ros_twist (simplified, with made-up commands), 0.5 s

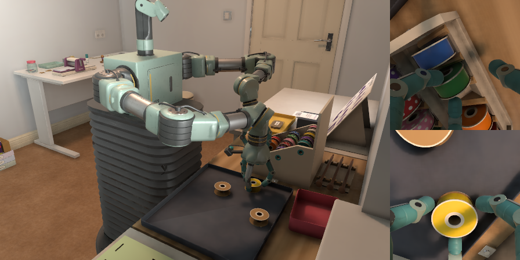R 534 -57 27, 0 0 -100, -4 100 0, 56, tips 0 -36 146, 32 18 146, -31 18 146. L 483 123 75, 38 -9 -92, -93 -4 -37, 52, tips 0 53 147, 22 -12 147, -21 -12 147. Base. Camera 862 -910 594, -51 77 -39, 83 55 1

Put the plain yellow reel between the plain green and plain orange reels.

right_twist: {linear: {x: -0.002, y: 0.001, z: 0.028}, angular: {x: 0.00, y: 0.00, z: 0.00}}
right_gripper: {position: 0.036}
right_thumb: {thumb_x: 0.000, thumb_y: 0.016, thumb_z: -0.003}
right_index: {index_x: -0.019, index_y: -0.012, index_z: -0.003}
right_middle: {middle_x: 0.017, middle_y: -0.010, middle_z: -0.003}
left_twist: {linear: {x: -0.027, y: -0.016, z: 0.097}, angular: {x: -0.15, y: 0.00, z: 0.00}}
left_gripper: {position: 0.052}
left_thumb: {thumb_x: 0.000, thumb_y: 0.000, thumb_z: 0.000}
left_index: {index_x: 0.000, index_y: 0.000, index_z: 0.000}
left_middle: {middle_x: 0.000, middle_y: 0.000, middle_z: 0.000}
cmd_vel: {linear: {x: 0.000, y: 0.000}, angular: {z: 0.000}}
